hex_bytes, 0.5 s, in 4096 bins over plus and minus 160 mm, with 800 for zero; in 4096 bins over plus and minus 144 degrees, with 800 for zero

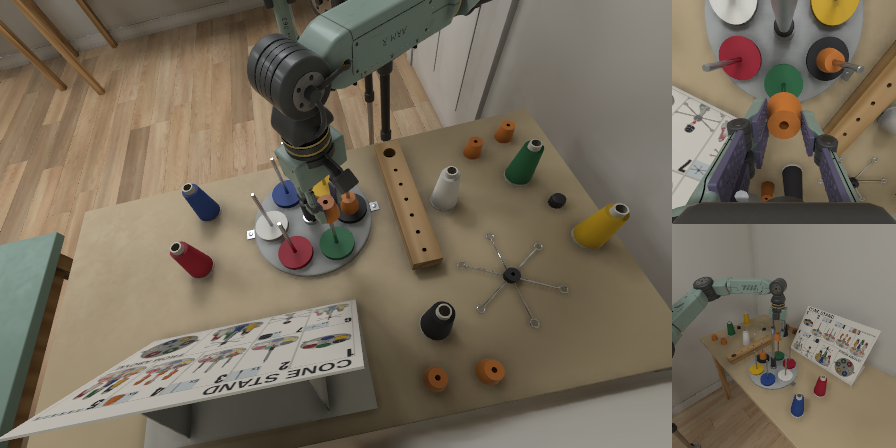R -79 463 305, 0 100 0, 76 0 65, 33. Base. Camera 646, -11 87 49, 99 13 0

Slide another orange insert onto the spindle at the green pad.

8007FEA32800800800BEE800800800
